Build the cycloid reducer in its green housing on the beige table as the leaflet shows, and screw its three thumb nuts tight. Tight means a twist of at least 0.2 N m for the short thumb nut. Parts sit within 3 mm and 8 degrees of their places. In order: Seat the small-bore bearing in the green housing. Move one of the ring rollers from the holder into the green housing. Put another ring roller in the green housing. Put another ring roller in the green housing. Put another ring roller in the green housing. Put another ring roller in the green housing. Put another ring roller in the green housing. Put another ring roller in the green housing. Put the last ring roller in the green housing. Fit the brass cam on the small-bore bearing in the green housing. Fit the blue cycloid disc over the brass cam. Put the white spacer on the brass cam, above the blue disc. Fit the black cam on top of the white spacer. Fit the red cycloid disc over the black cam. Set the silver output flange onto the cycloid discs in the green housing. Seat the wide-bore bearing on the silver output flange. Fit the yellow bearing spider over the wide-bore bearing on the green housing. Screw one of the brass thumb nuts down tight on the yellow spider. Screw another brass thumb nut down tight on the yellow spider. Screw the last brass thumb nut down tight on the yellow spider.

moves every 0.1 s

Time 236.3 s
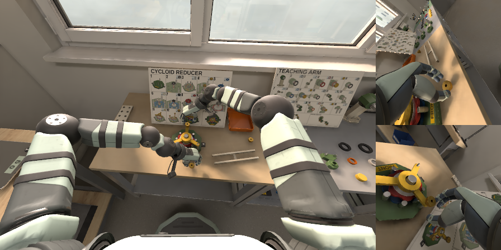C552 R498642368499600500400499501029t513519604i520562606m505559604r492534556e549565309 L503653315501600500403501474031t513483604i520439606m505439605r492466555e415576303 E500552

R483500499i499494499m500499500
R483499489i500499500m500502501
R488498480
R496499476
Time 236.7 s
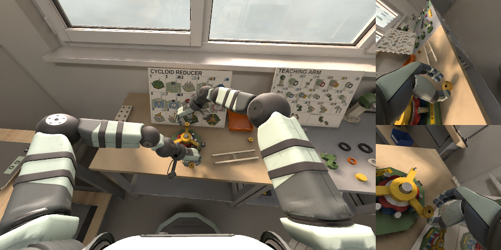C552 R493642364500600501400500501033t506515604i520560605m505560605r492534556e546563309 L503652315501600500403501474031t513483604i520439606m505439605r492466555e415575303 E500552

R503500474
R508499475t510507500
R513498485t509510500
R518499497t503504500
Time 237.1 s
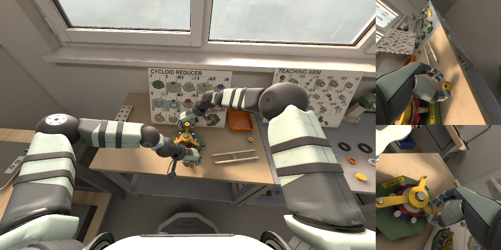C552 R497642357500600501400500501028t514519604i520560605m505560605r492534556e550555308 L503652315501600500403501474031t513483604i520439606m505439605r492466555e415576304 E500552

R517500508t499500500
R513500517
R506500523
R501500526m498493499
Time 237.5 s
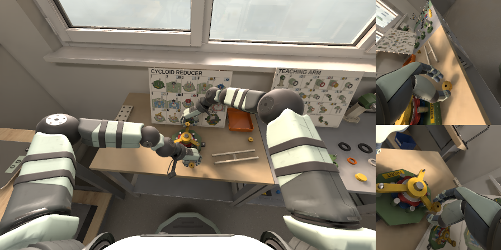C552 R500642364499600500400499499034t513519604i522565606m506566606r492534556e552560309 L503652315501600500403501474031t513483604i520439606m505439605r492466555e415576304 E500552

R494500522m499489498
R489500514i497493499
R484500500i498494499m500499500
R483499489i500499500m500502500
